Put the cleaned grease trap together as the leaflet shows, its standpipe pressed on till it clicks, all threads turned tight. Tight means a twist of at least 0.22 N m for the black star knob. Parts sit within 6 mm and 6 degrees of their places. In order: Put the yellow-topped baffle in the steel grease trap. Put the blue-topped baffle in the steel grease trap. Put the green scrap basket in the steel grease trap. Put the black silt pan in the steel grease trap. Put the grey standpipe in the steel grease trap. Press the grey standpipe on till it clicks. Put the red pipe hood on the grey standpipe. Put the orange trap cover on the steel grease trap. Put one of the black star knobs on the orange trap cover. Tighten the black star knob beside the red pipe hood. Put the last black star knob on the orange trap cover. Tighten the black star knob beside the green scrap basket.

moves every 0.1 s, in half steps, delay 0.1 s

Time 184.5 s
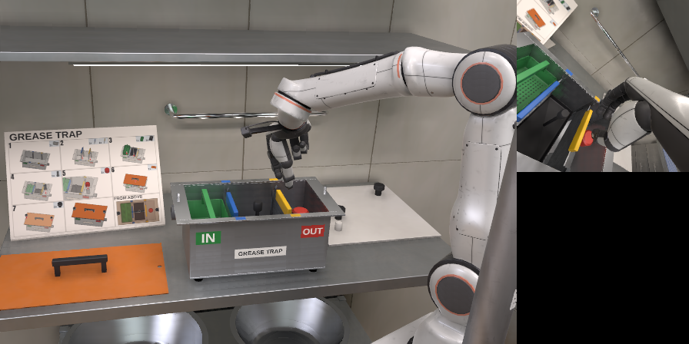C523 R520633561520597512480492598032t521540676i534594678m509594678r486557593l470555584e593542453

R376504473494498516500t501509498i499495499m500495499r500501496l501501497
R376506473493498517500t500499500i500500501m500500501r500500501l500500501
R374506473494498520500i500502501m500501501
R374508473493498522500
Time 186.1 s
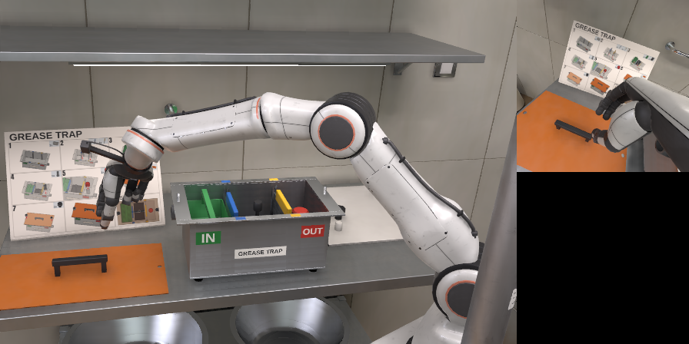C523 R410657533469595492477501597032t521540676i534593678m509593678r486557594l470555585e537572471

R450560486498500511500
R474550492
R492530497
hold
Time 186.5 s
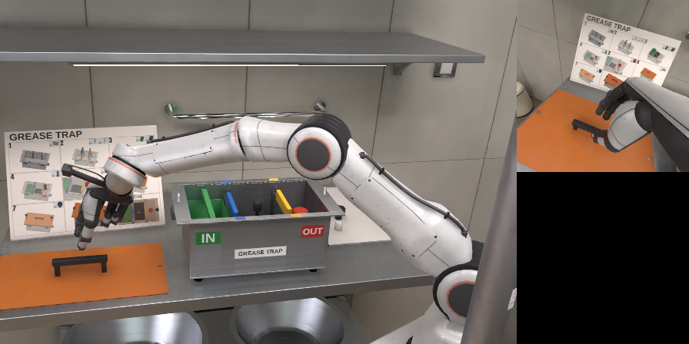C523 R402668531465593491477501597032t521540676i534593678m509593678r486557594l470555585e530580471

hold
hold
hold
hold
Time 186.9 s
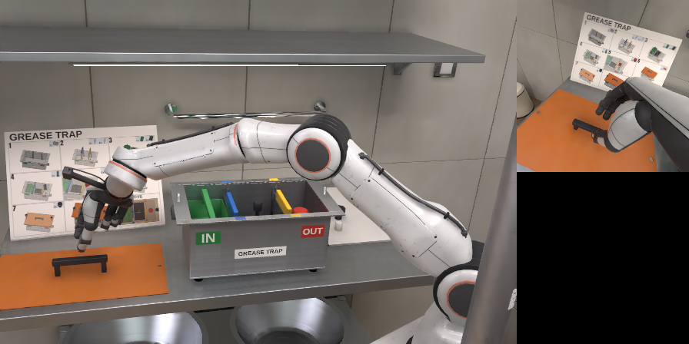C523 R402668531464593491477501597032t521540676i534593678m509593678r486557594l470555585e531580471

hold
hold
hold
R500516500
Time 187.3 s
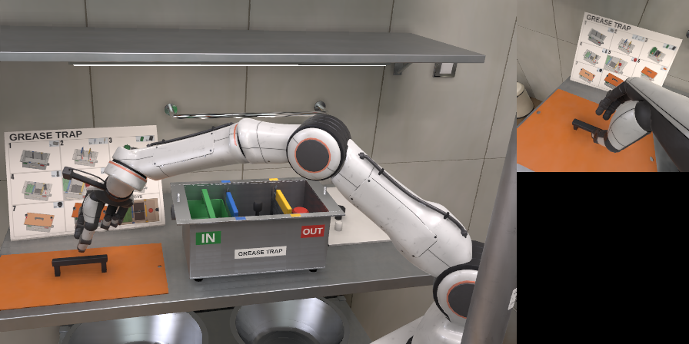C523 R402668531464593491477501597032t521540676i534593678m509593678r486557594l470555585e531580471

R497536498
R495544497
R495534497t500502501i500496500m500497500
R497526498t500504501i500495500m500495500
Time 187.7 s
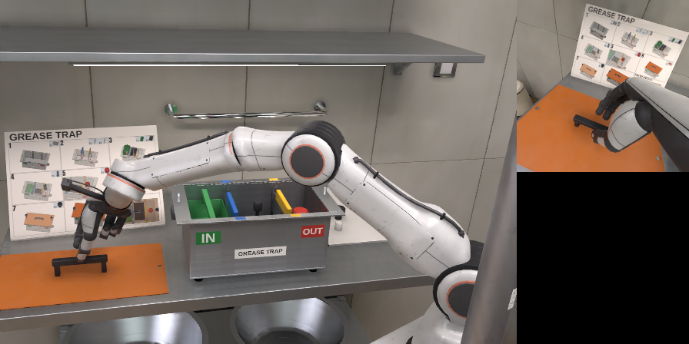C523 R401675531465593491477501597032t521540676i534593678m509593678r486557594l470555585e529583472

R499524497t500505500
R498518499t500505499i500497499m500497499r500500499l500500499
R498512499t500502500i500499500m500499500
hold
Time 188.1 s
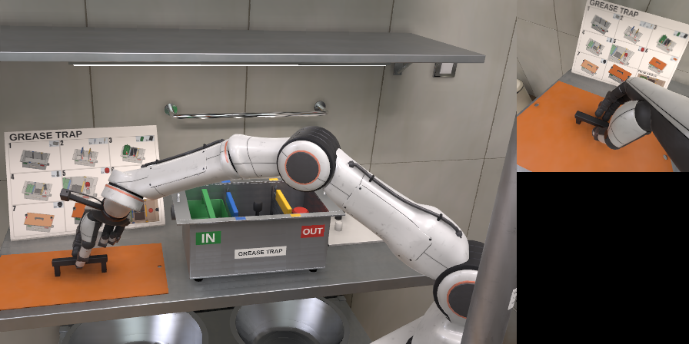C523 R400681531464593491477501597021t521545676i534587678m509588678r486557594l470555584e527586472

Ri500501500m500501500
Rl500500501
Rt500504500i500496500m500497500
Rt500507499m500495500
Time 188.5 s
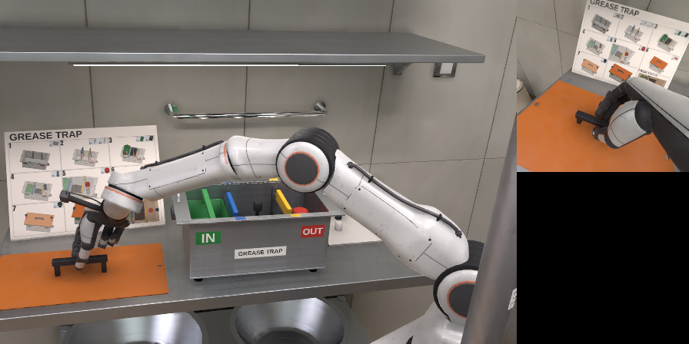C523 R399681530464593491477501597021t521545677i534588678m509588678r486557593l470555585e526586472

Ri500495500
Rt500503500i500494500m500495500
Rt500501500i500499500m500499500
Rt501511497i499495498m500496498r500500498l501500498
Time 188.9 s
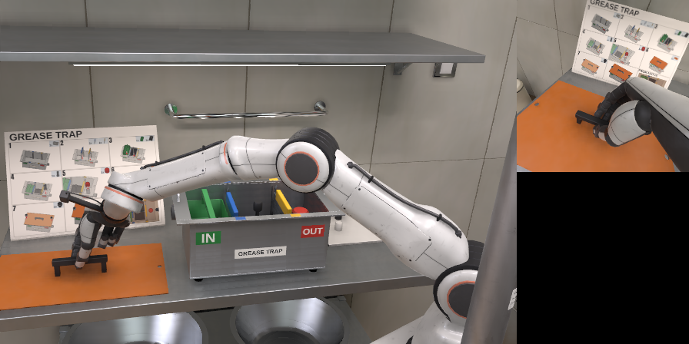C523 R400681531464593491477501597013t521548677i534583679m509583679r486557593l470555585e527586472

Rt502521492i498491496m499492495r500500496l501501496
Rt503528489i497487495m499488494
Rr500500496l501501496
Rm499488495r500500496l501501496
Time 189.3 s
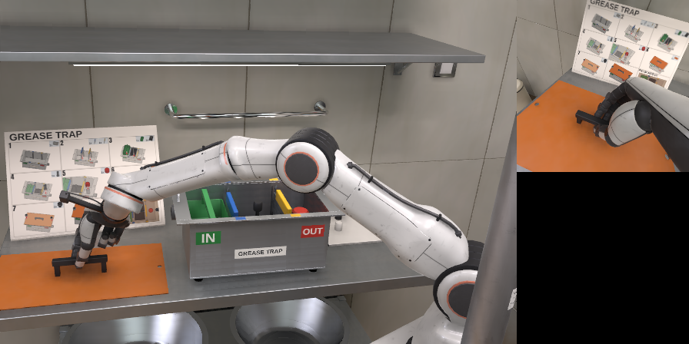C523 R399681530464593491477501597010t521551676i533583678m509583677r486557590l470556581e526586472

R504496501r500500496
Rr499501496l500501497
Rr499501496l500501497
hold
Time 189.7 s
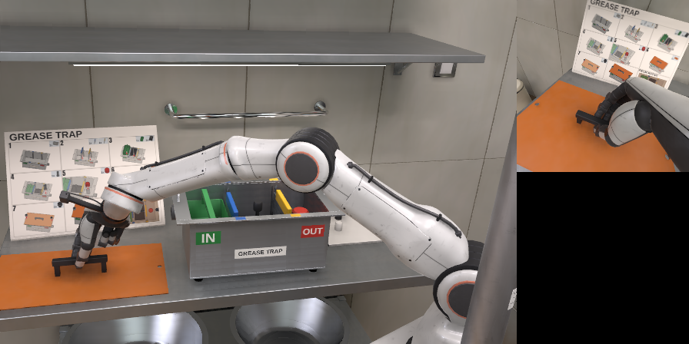C523 R399681530464593491477500597010t521551676i533583678m508583677r486558584l470558576e527586472

Rr500501496l500501497
hold
Rr500502498l500501497
hold
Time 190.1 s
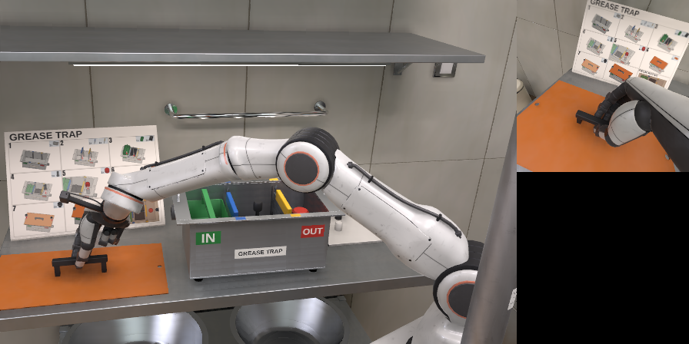C523 R399681530464593491477500597010t521551676i533583678m508583677r486559581l469559574e527586472

Rr499502499
hold
hold
hold
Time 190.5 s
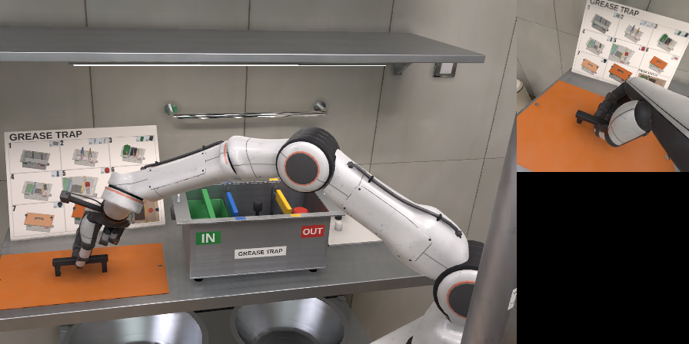C523 R400681531464593491477500597010t521551676i533583678m508583677r485560580l469559572e527586472

hold
R501496498
hold
hold
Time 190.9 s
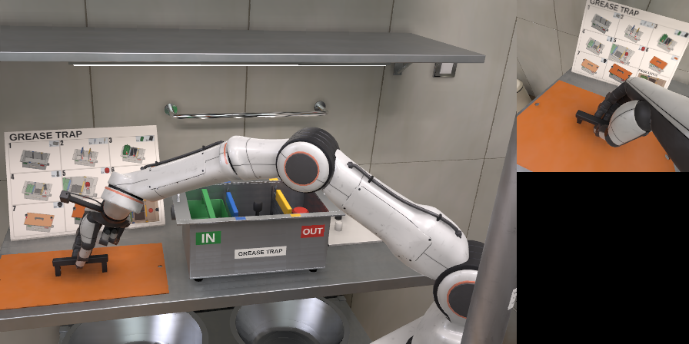C523 R400681531464593491477501597010t521551676i533583678m508583677r485561580l469559572e527586472

hold
R504480498
R504462498
R499438497
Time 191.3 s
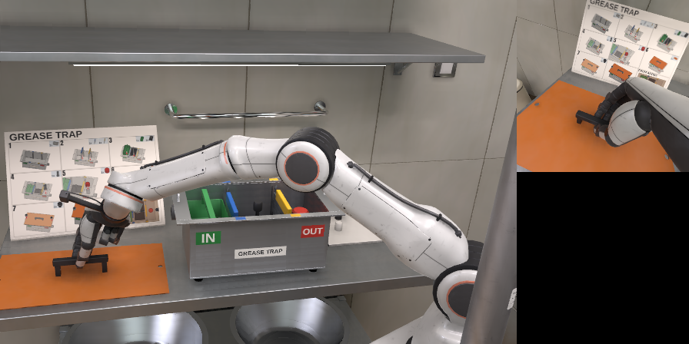C523 R400680530465593491477501597010t521551676i533583678m508583678r485561580l469559572e527586472

R498416496t503525491i498486495r500501499
R494394494
R489380491
R492372490499502502500
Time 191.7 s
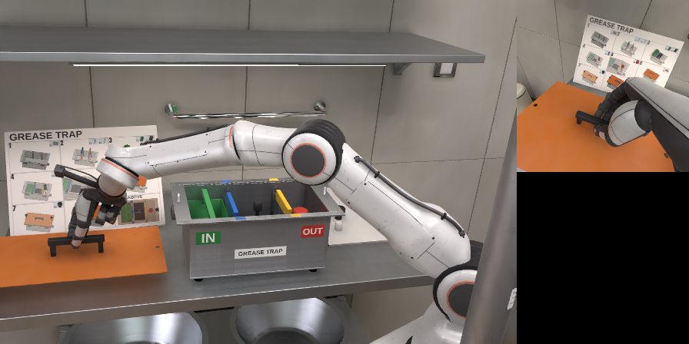C523 R398663529464593491477501597010t521551676i533582678m508583678r486561579l469559572e529582471

R502376494
R513378502
R524378507500502500500
R548388511
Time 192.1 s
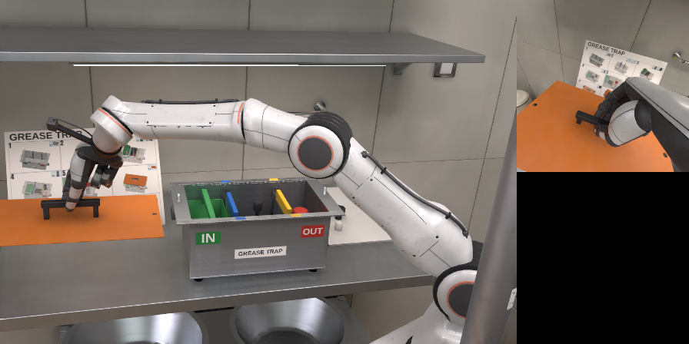C523 R398638529464593491478501598010t521551676i533582678m508583678r486561579l469559572e531578469

R571406516
R593434526
R608460533
R613480532
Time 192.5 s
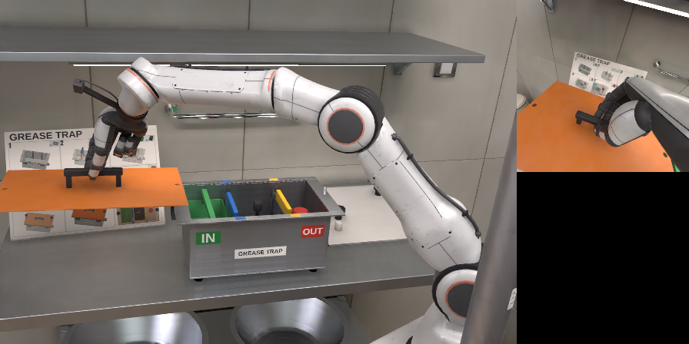C523 R414621533463593491479501598010t520551676i533582678m508583678r486561579l469559572e543565468

R616488534
R618492533
R618496533
R616496532
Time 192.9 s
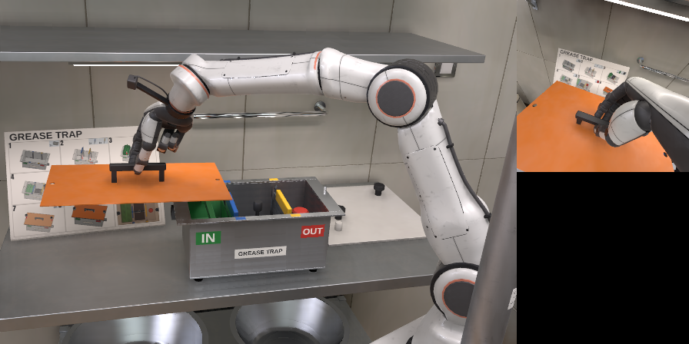C523 R438620540463592491479501598010t520551676i533582678m508583678r486561579l469559572e562552466

R616496532
R616496532
R617496530
R617496530
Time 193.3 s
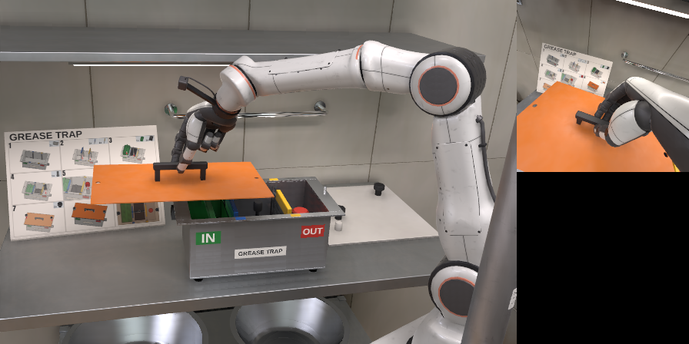C523 R462621547463592491479501598010t520551676i533582678m508583678r486561579l469559572e578545461

R617496530
R615500529m500487494
R611504528
R603510526
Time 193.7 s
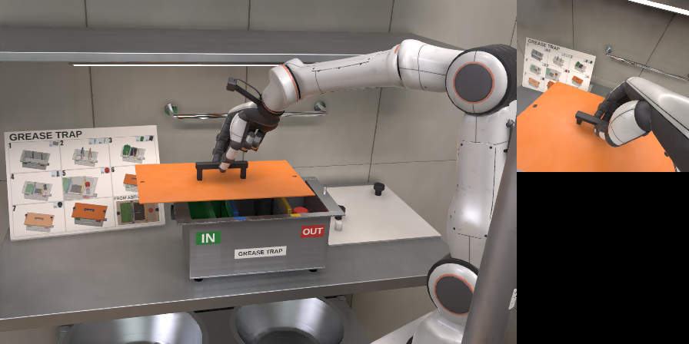C523 R489623554463592491479501598010t520551676i533582678m509583678r486561579l469559572e593542453

R589512521
R568510514
R547506509
R524500504
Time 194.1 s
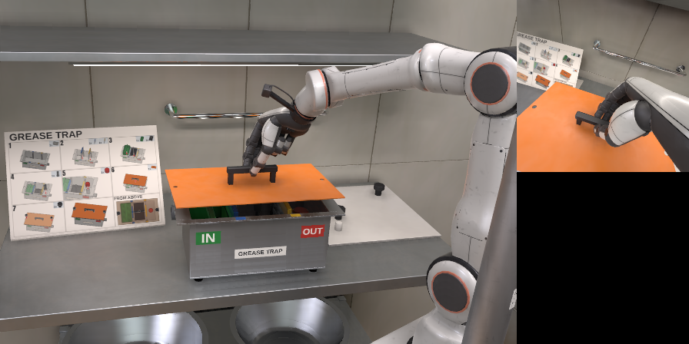C523 R503626557463592491479501598010t520551676i533582678m509583678r486561579l469559572e597542450

hold
hold
hold
hold
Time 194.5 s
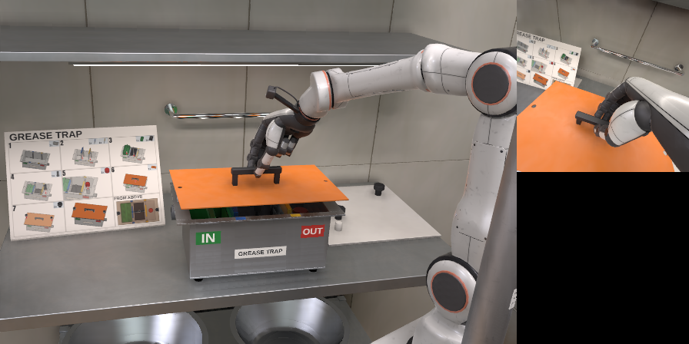C523 R505627558463593491479501598010t520551676i533582678m509583678r486561579l469559572e597542449

hold
hold
R501494498
hold
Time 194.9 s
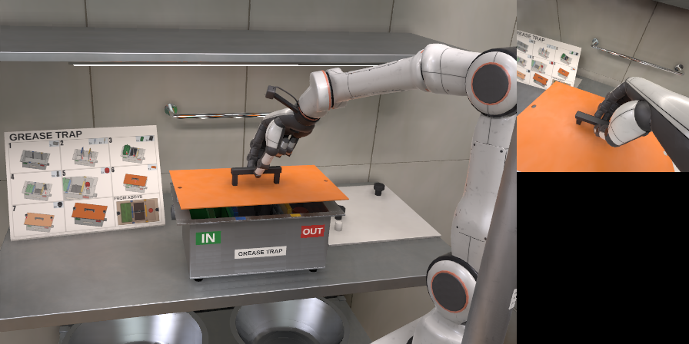C523 R505627558464593491479501598010t520551676i533582678m509583678r486561579l469559572e597542449

hold
hold
R504496498502502501500
R504500498503504499500t505525491i498488495m499486493
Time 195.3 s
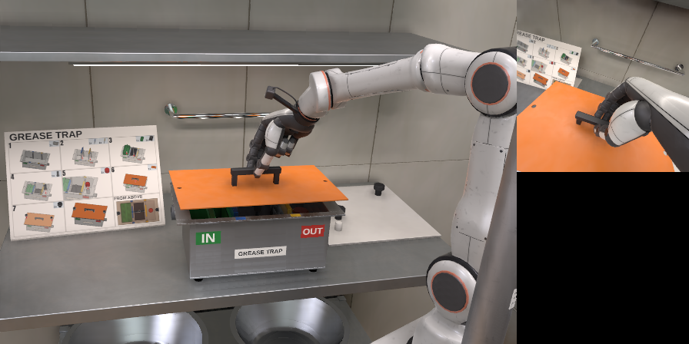C523 R505627558463593491479501598010t520551676i533582678m509583678r486561579l469559572e597542449

R501504498502506497500
R501502498501506498500
R501504498
R504504498
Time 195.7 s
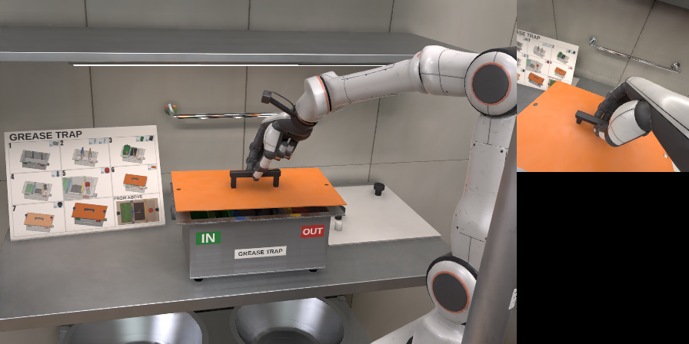C523 R505629558464593494483500599010t522551676i533582678m510582677r486561579l469559572e597542450

R504506498
R503504499
R503508499501500498500
R503492499500500500500
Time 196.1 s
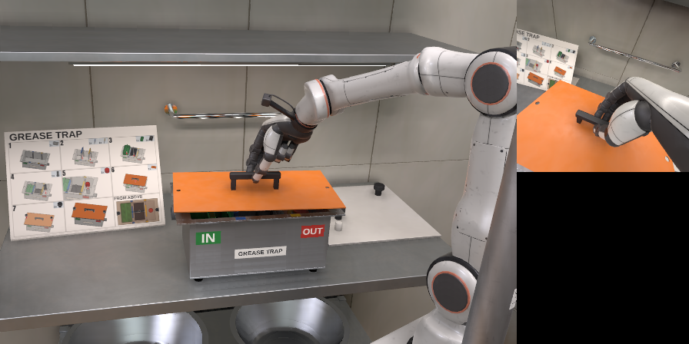C523 R505630558464593494483499599010t522551676i533582678m510582677r486561579l469559572e597542450

hold
hold
hold
hold
